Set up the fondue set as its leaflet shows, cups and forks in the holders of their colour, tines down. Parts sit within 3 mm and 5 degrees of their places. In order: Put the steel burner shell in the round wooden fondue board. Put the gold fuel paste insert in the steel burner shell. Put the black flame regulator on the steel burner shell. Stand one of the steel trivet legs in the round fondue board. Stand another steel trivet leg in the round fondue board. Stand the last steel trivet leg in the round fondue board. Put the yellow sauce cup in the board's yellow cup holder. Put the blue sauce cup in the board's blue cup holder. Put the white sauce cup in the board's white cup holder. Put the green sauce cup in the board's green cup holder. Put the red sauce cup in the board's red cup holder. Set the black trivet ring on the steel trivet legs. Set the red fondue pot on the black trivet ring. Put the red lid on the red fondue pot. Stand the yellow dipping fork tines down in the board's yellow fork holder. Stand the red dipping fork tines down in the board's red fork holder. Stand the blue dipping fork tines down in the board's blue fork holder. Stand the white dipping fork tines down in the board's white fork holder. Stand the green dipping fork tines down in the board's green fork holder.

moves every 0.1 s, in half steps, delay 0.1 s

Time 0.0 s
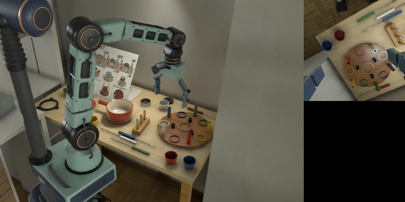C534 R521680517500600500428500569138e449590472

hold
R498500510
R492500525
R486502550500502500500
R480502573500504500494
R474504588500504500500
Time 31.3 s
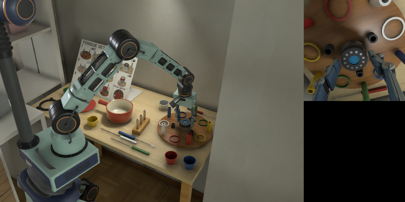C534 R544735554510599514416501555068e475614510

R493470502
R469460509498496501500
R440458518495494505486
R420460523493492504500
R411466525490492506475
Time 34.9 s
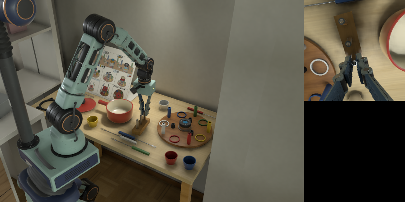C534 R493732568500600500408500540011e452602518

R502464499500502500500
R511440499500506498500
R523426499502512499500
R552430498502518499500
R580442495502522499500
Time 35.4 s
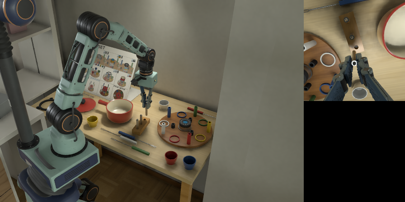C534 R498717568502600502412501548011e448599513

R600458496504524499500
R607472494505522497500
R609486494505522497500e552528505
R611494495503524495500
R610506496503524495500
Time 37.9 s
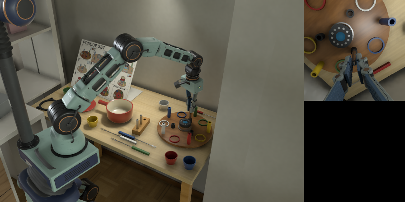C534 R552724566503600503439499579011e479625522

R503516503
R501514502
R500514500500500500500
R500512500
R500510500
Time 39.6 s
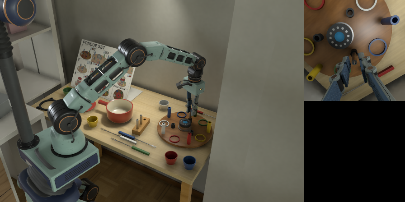C534 R553726566500600501439499579022e481628523

R492440500500498500500
R460446496500496500500
R428464492500494500503
R408478489500494500500
R400488488498494501505
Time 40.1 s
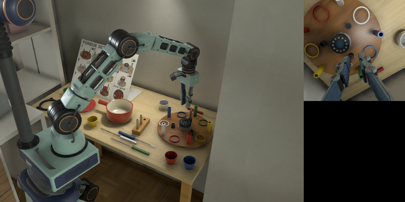C534 R539714565501600502436499577025e470614519

R398494487498494501500
R400498488498494501500
R402500488500494502500
R400500489500494502503
R398502489500494502500
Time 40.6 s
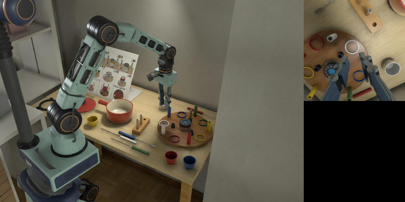C534 R512714561501600501432500573030e452600512

R402504488498492501500
R408512489498494501500
R419516492500496502500
R444522494500496502500
R472524497
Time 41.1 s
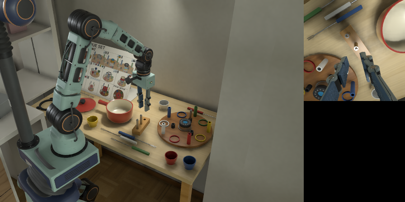C534 R489717559501600500428500569030e441595508

R492518498
hold
R500500500
hold
R500502500
R500514500
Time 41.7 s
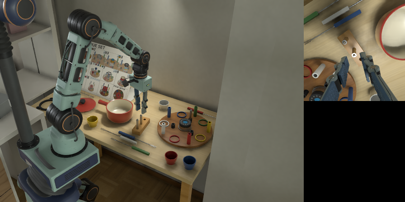C534 R488720559500600500428500569030e441595508

R502528500
R502542500
R500548500
R498544500
R500530500
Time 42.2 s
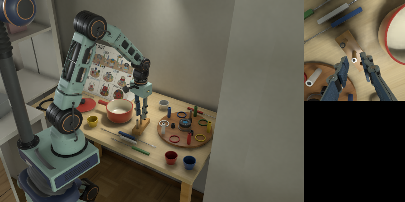C534 R489730559500600500428500569030e446598513

R500514500
R500504500
hold
R500500500500500500470
hold
hold
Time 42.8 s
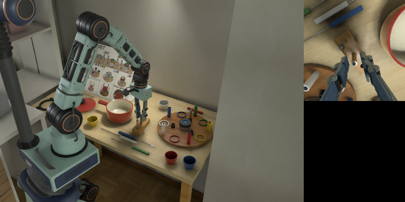C534 R489732559500600500428500569023e447599514

hold
hold
hold
hold
hold
R500482500
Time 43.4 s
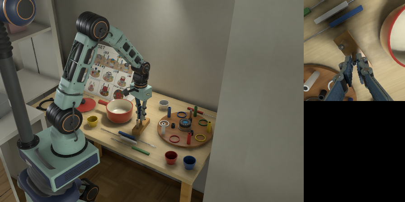C534 R489732559500600500428500569011e447599514

R502462499
R507438498500502498500
R516426494500504498500
R540422487502504499500
R564426481502506499500
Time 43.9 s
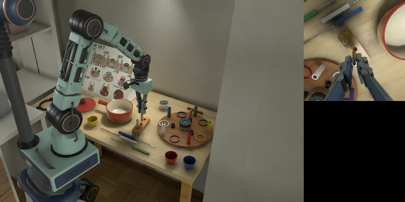C534 R491718558502600501429501571011e441594507

R585442474502506499500
R594460472503506497500
R600476469503506497500
R605484468503506497500
R605496466501506496500
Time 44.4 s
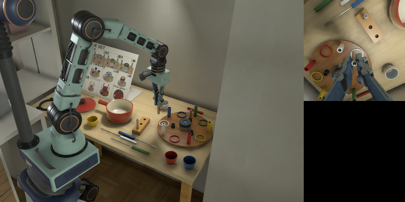C534 R515706550503600503433499574011e449597505

R603506466501506494500
R600518469503506495500
R596530470503506495500
R585548474503504495500
R569558480503504495500
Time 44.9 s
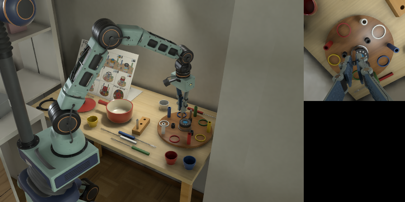C534 R542710542506600505437500578011e466606507

R542554488
R517540496501502496500
R504522499
hold
hold
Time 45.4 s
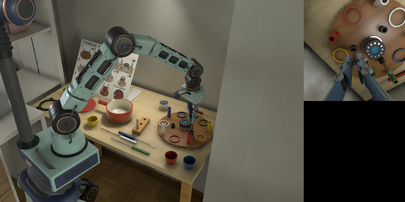C534 R550721539508599506439500579011e472611508

hold
R498506501
R498512501502500500500
R500514502
R500508500
R499504498
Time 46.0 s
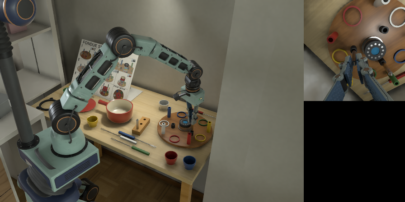C534 R550723540508599507439499579011e472611508

R497502497
R499502498498500501500
R500502500497500503500
R505504505494500509500
R507506506491500512500
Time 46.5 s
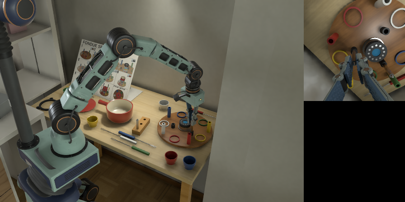C534 R550724539506600506439499579011e474613509

R507512506491500510500
R503516503
R502516500500500502500
R500514500
R500512500
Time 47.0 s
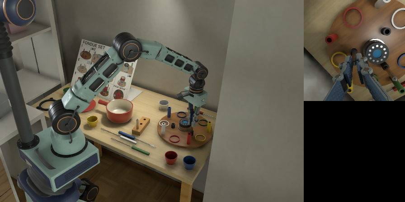C534 R551727540500600501439499579011e478618512

R500510500
hold
hold
hold
R500500500500500500511
hold
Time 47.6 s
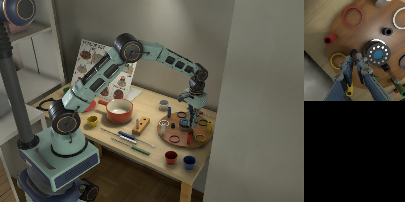C534 R551729540500600501439499579011e479619512

hold
hold
hold
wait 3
R500484500
R500468500
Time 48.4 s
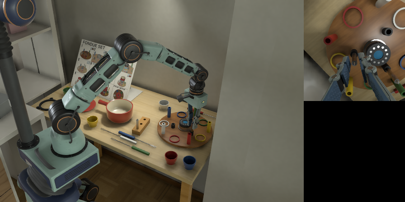C534 R551729540500600501439499579022e478618512

R498448501500502500500
R487442501500504500500
R455446505500510500500
R421462509500514500503
R404478513500514500500
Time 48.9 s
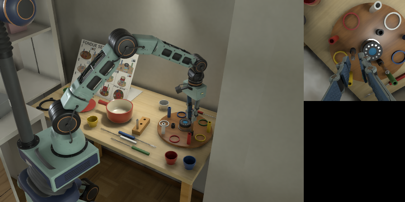C534 R545716541500600501443499582022e468609510

R400490514500516500505
R398496514498516501500
R396498513498516501500
R398500514500516502500
R398500514500516502503
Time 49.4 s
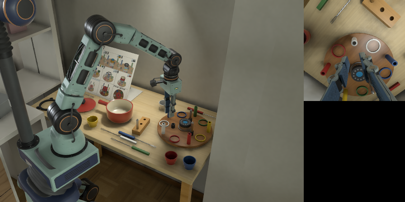C534 R517714545501600500456500590027e449597508

R398502514500516502500
R395506515500516502500
R404510513500514502500
R415516512500512502500
R442522508500508502500
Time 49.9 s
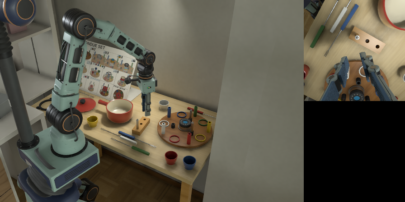C534 R490715548502600500469500595030e435592503

R470526503500504502500
R489518501501502502500
hold
hold
hold
